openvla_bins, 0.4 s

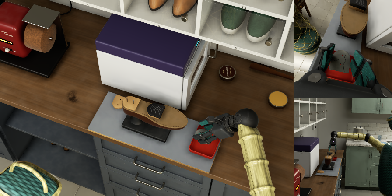R 219 133 1923, -58 23 78, 39 -77 51, 57. Camera 1783, -2 -56 -83

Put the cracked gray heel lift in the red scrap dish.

139 132 148 128 128 128 124
